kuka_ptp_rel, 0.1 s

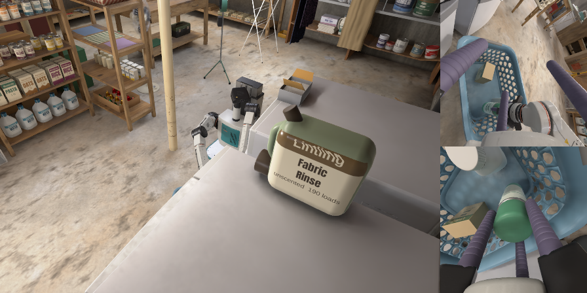R joints 109 -15 46 54 116 79 72, 662 150 291, 0 0 -100, -69 -72 0, 61. L joints 167 -6 -17 124 -51 33 -88, 687 326 576, 91 -2 -41, 35 -51 79, 116. Torso joints 115. Camera 1839 1032 2111, -63 -42 -65, -59 81 5

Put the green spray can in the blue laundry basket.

R: PTP_REL {A1 -0.12, A2 -0.07, A3 -0.03, A4 -0.14, A5 -0.01, A6 0.00, A7 -0.02}
R: GRIP(51.6)
L: PTP_REL {A1 -0.12, A2 0.01, A3 -0.01, A4 0.04, A5 0.14, A6 0.14, A7 -0.22}
L: GRIP(116.0)
